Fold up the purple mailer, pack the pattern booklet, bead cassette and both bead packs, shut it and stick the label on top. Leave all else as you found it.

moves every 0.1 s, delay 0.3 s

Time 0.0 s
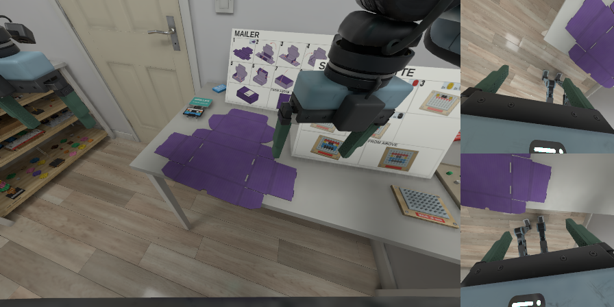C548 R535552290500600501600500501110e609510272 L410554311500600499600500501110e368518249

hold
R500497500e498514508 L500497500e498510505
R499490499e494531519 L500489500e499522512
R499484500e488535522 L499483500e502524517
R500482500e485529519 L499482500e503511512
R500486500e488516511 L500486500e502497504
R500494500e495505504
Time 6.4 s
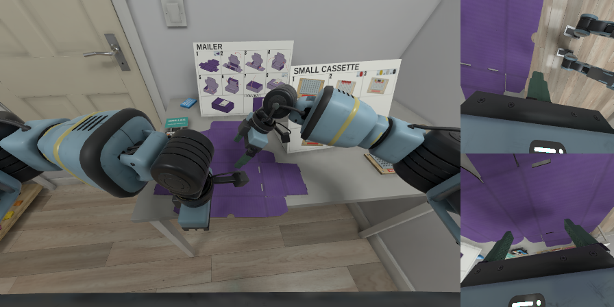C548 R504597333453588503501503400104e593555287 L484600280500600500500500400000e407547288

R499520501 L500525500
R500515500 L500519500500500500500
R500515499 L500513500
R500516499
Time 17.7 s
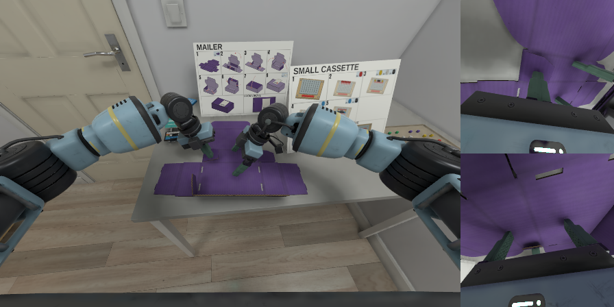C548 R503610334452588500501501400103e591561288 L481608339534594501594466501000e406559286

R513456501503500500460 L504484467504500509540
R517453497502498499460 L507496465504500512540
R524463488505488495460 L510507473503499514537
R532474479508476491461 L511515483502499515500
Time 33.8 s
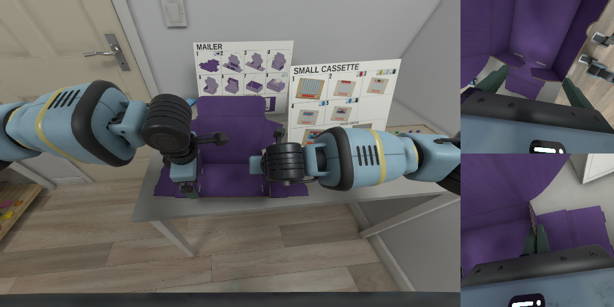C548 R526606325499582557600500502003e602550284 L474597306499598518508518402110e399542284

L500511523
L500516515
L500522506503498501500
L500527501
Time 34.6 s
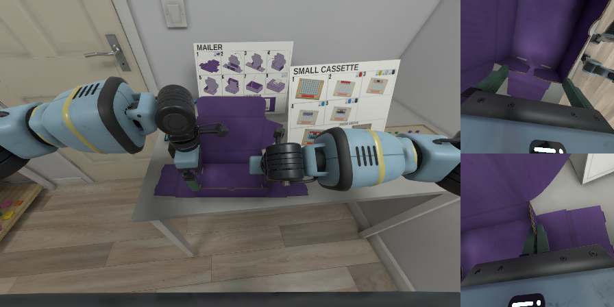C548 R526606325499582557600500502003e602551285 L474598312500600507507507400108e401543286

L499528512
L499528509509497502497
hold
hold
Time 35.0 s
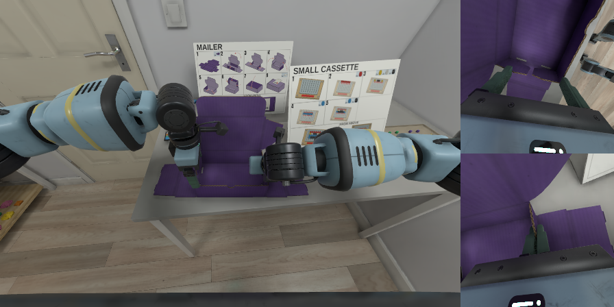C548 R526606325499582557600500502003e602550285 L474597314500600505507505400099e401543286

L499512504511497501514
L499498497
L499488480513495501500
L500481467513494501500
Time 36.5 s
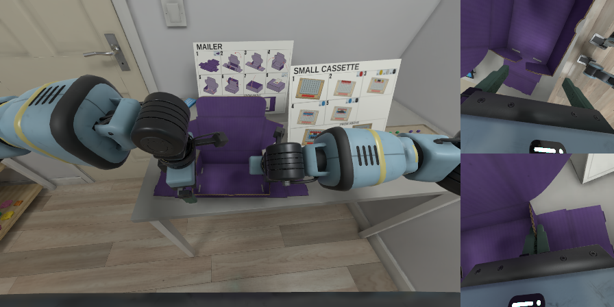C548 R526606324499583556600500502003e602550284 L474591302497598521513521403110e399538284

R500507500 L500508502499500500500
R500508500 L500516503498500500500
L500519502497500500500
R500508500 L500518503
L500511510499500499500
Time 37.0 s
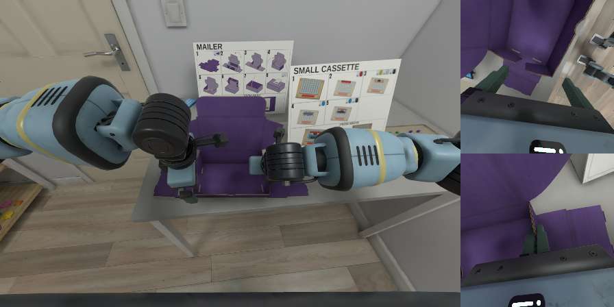C548 R526606325499582557600500502003e602550284 L474594302497598520513520403110e399540284

L500504517498500499500
L500501520
L500503519499500500500
L500510511499500500500
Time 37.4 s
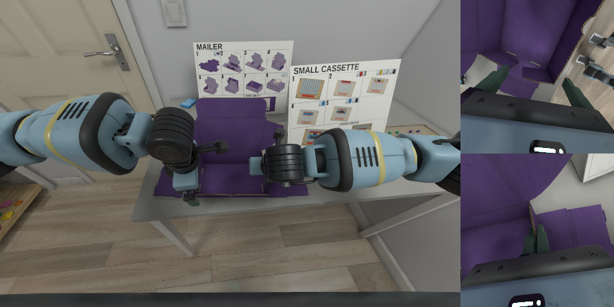C548 R526607324499582557600500502003e602551284 L474600305498599517513517402110e399543284

L500516503498500500494
L500513501
L499512503498500500494
L499512505
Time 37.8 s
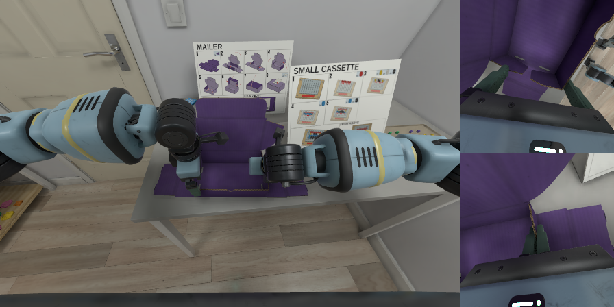C548 R526607324499582557600500502003e602551284 L474601311498599516513516402109e400545285

L499510504
L499510502495501500494
L499510501495501500494
R500503501499500500500 L499510499495500500494
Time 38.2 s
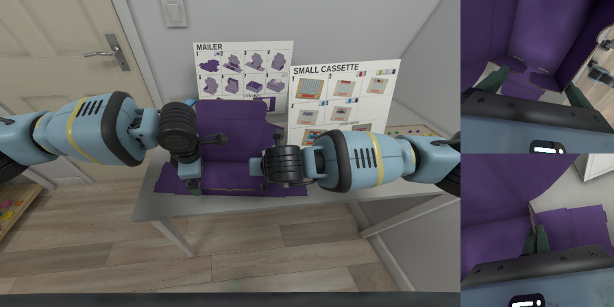C548 R526608324499582557600500502003e602551284 L474602313498598518514518403104e400545285

hold
hold
hold
hold
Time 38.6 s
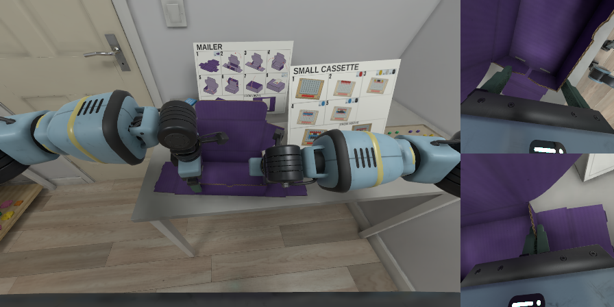C548 R526608324499583556600500502003e602551284 L474602313498598518513518403098e400545285

R500503501499500500519
hold
hold
hold
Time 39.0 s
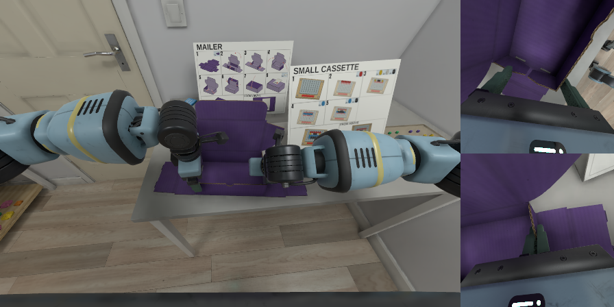C548 R526608324499583556600500502004e602551284 L474602313498598518513518403097e400545285

R499491496
R499474489499501500500
R500463484499502500478
R503461483498503500500
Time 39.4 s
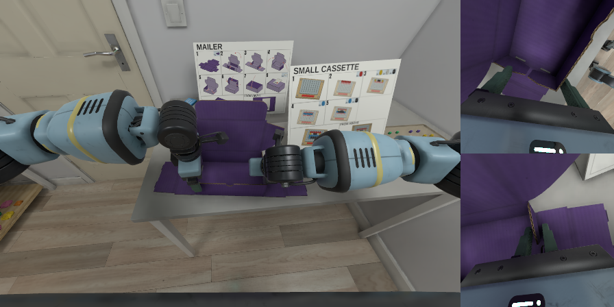C548 R526608324499583556600500502022e602551284 L474602313498598518513518403097e400545285

R515471488497500504500
R534486497495496509500
R549498502493494513500e563500449
R552502504493493514500 Le500503500
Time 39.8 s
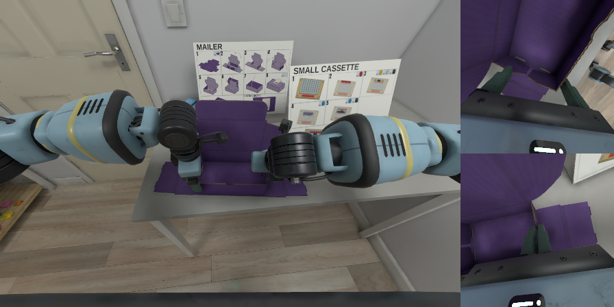C548 R527592317499584554600501500000e607543282 L474602313498598518513518403097e400545285

R546504504492493511500
R538508504490496506500
R529511503488499500500
R519511502486501494500
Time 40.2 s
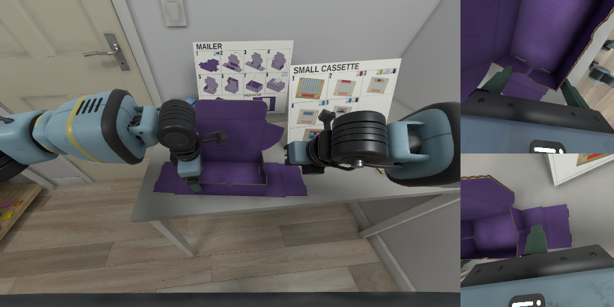C548 R545591317481586547598518507000e627543264 L474602313498598518513518402097e400544285

R512512501485502491500
R511513501484502489500
R511514500484502489500
R509514500485503489500
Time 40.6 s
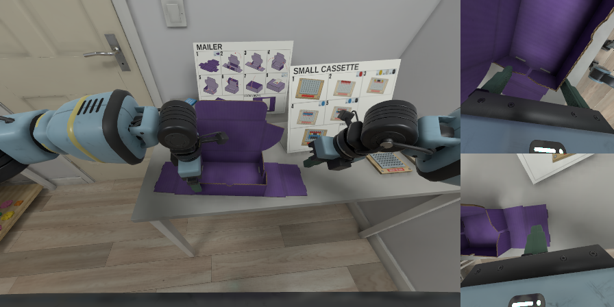C548 R558595318480594528598519506000e631544259 L474602313498598518513518402097e400544285

R508519501488503491500
R506527501492501494500
R504529500496500497500
R502525500
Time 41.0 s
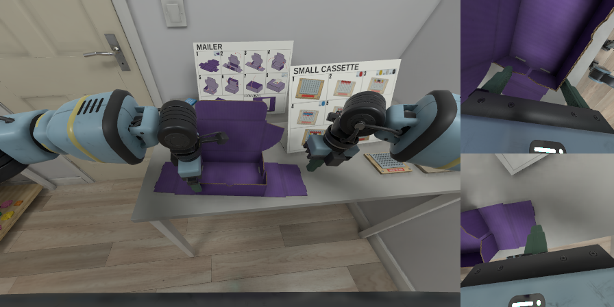C548 R562600318494600508600506500000e626543266 L474602313498598518513518402097e400544285

R500516501
hold
hold
R497504501e498498502
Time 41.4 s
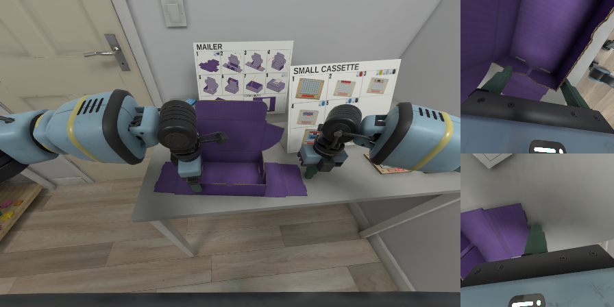C548 R564612318500600500600500499000e623548269 L474602313498598518513518402097e400544285

R495503502
R492503502
R490503502
R492503501
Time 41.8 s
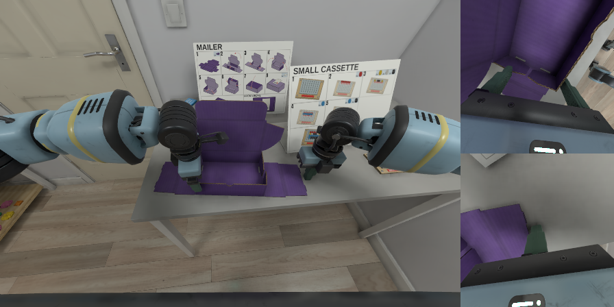C548 R564612318500600500600500498000e622547270 L474602314498598518513518402097e400544285

R495502501
R496499501
R496495501
R494488501
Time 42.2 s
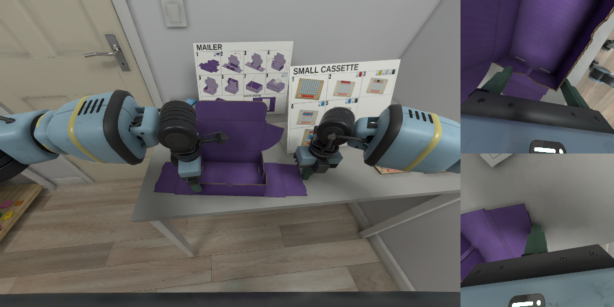C548 R562612318501600500600499498000e621547271 L474602314498598518513518402097e400544285

R491483501
R487480501
R482479501500499502500
R480483501500499507500
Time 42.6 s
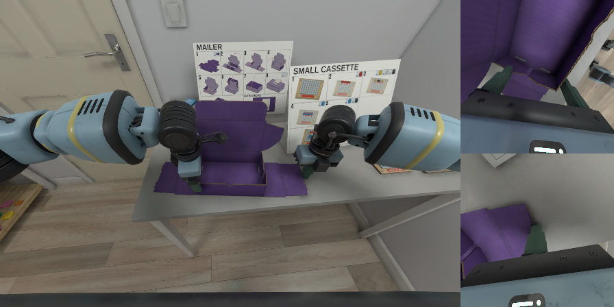C548 R561609318501600500600499498000e620546271 L474602313498598518513518402097e400544285

R479490501500500513500
R479497501500500517500
R479503502501500519528
R482505504504499519500
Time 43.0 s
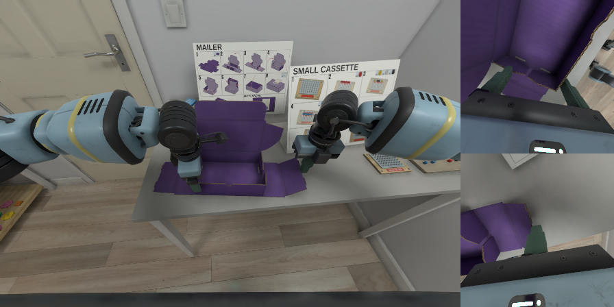C548 R557601318498600500600502499000e619544272 L473602314498598518513518402097e400544285

R486504505506499518500e514508485
R492502506507499519500
R496499506506499521516
R492501506505498522500
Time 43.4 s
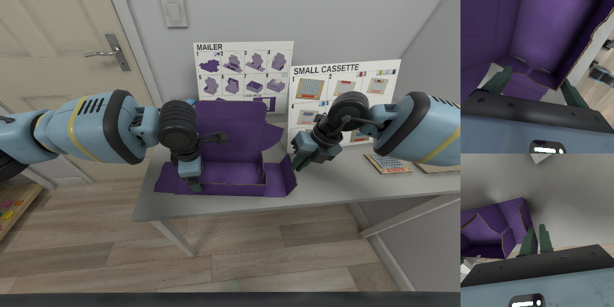C548 R549601319470595503595530500025e625548267 L474602313498598518513518402097e400544285

R484504506505498522508
R479504506506499519500
R476501505506499514504
R474495504506499506500 L500508498
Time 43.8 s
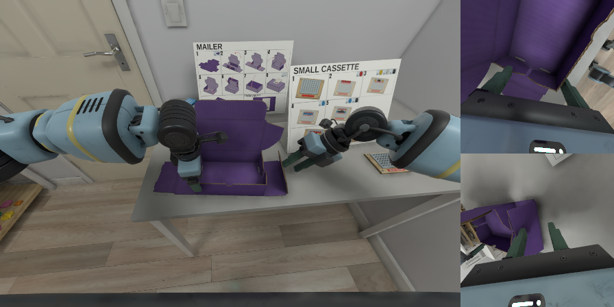C548 R545601321441581510581558506049e630554259 L474602313498598517514518402097e400544285

R473490503506500499500 L500505498
R474488502507502491500 L500502498
R475489501507503486500e484481523 L500501498
R478493501507505482500 L500500498
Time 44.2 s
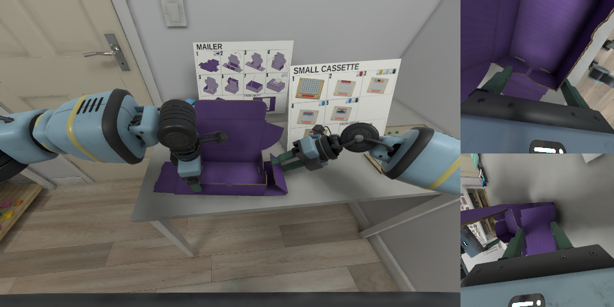C548 R536600323429569514571570513054e629558260 L474602313498598517514517402097e400544285

R483499500506507480488
R488503500506507479500
R493505501507508480490
R498510501511508482500
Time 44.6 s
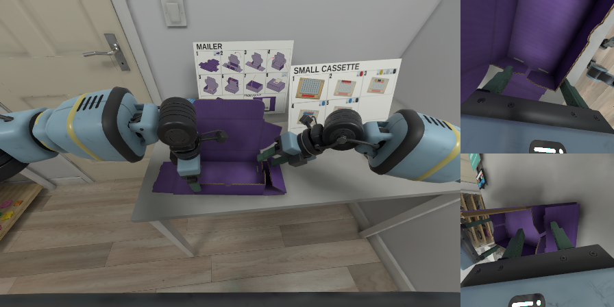C548 R526596323445579525583553516054e622551269 L473601313498599515513515402095e400544285

R503513500514508483494
R505514500516508485500
R505513500517507487492
R505512500516507490500
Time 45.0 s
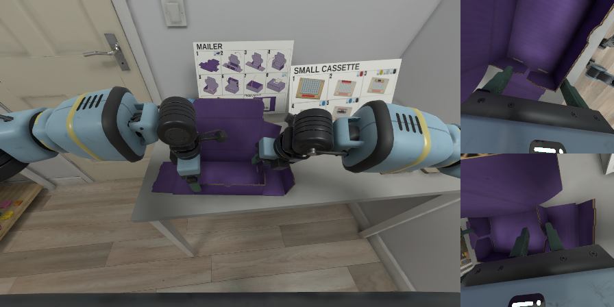C548 R523599323477587543597522509028e609547280 L474601313498599514513514402095e400544285

R504509500514506492500
R502505500508504495500
hold
hold
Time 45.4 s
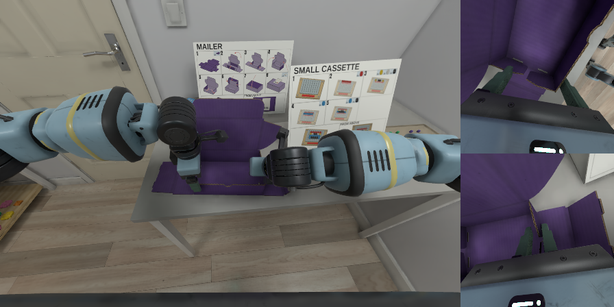C548 R525604323495578562600504502020e603550283 L474601312498599514513514402095e400544285

hold
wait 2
R499499499
hold
R500500499
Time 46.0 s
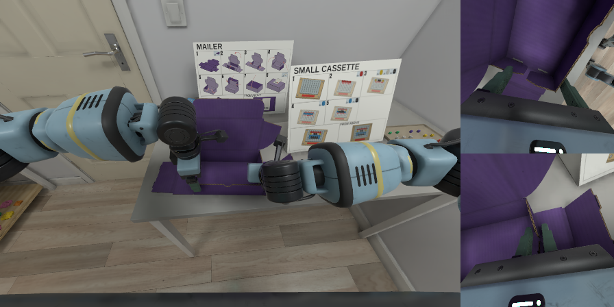C548 R525605323501573568600500498020e600551285 L474601312498599514513514402095e400544285

hold
hold
R500486487e499489501
R500472476500500500524
R507469478496498502500
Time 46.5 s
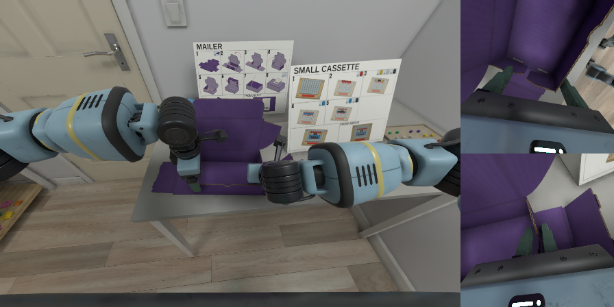C548 R525605322501573568600500498020e600551285 L474601312498599514513514402095e400544285

R516474486491497504500
R527481497485495507500 L501501500500500500500
R534488506481493509500
R540493511480494511500
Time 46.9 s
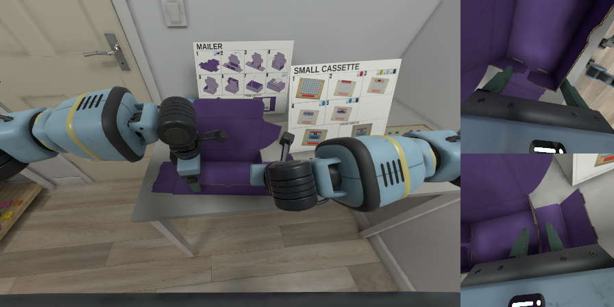C548 R527594314498576565600502501044e607543282 L474601312498599514513514402095e401544285

R544498511481495512500 L500501500
R547504511482495513500
R546510511482496512500
R536520510483497510500
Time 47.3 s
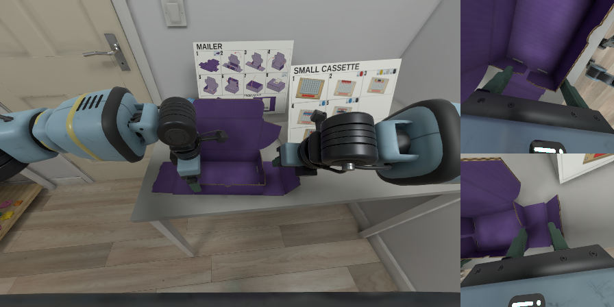C548 R543590317482589541598517507044e627541264 L474601312498599514513514402095e400544285

R521529507485498508500
R503534504489499505500
R488533502493499502500e488510516 L500500500
R479522501496499500500e487505517
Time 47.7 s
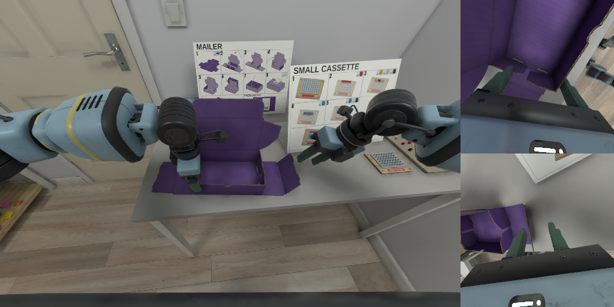C548 R560596321464592516593535505044e632546257 L474601312498599514513514402095e400544285

R476508501499500501500
R477499502501500505500 L500500500
R480498501501499510500
R480494502503499516500
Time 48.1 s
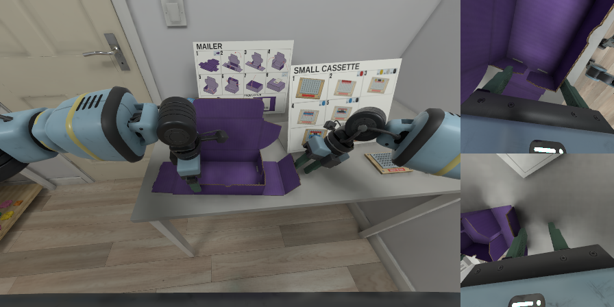C548 R554607322461592506592539503044e628549263 L474601312498599514513514402095e400544285

R481491503504499519500
R480490503505498519500
R480491503505498518500
R487495502503498512500
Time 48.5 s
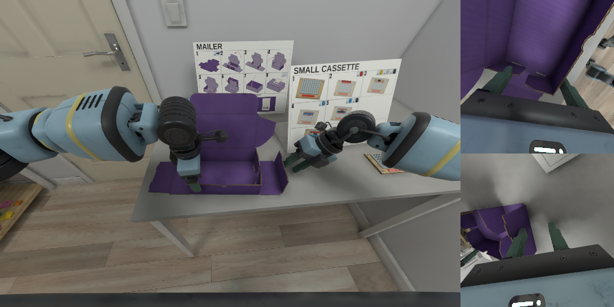C548 R545604323444583508583555505044e628553262 L474601312498599514513514402095e400544285

hold
hold
R499500500
R500499500500501498486
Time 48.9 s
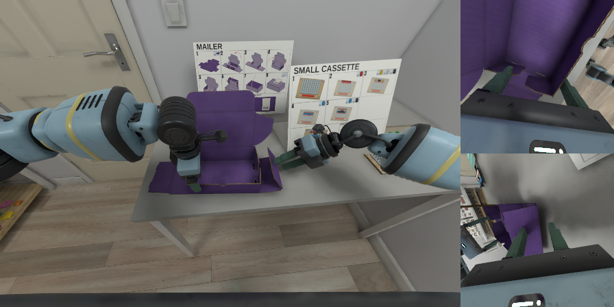C548 R539601324428569511569571511044e629557260 L474601312498599514513514402095e400544285

R508491499501501491500
R517483498502502484500
R516479498503503481500e502473502
R509480498504504481500e498474506
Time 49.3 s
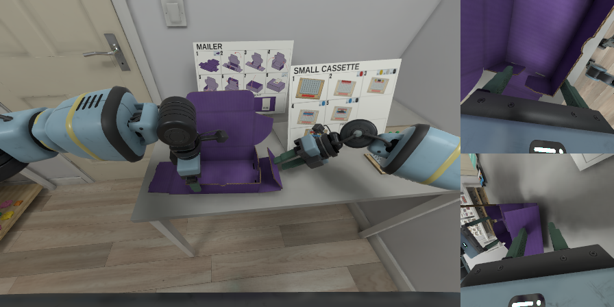C548 R540601324430571511572569511034e629555260 L474601312498599514513514402095e400544285

R500482498507504482500
R494485497509504483500
R488487497509504483500
R483490498510505483500
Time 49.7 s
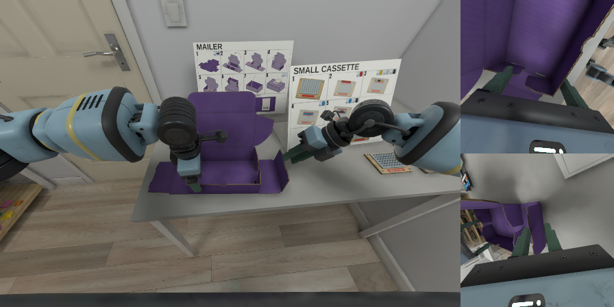C548 R545592323453586519588546510030e628545262 L474601312498599514513514402095e400544285

R473498498511506484500
R463504498511506486500
R458508499511506486500e447491539
R461509499511506487500
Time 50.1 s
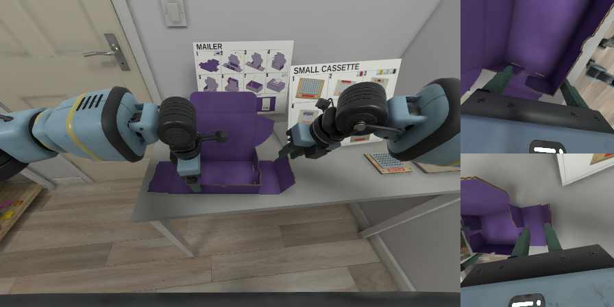C548 R539588322478591535597521508030e619539272 L474601312498599514513514402095e400544285

R476506499507504493500
R492502499502501498500
hold
hold
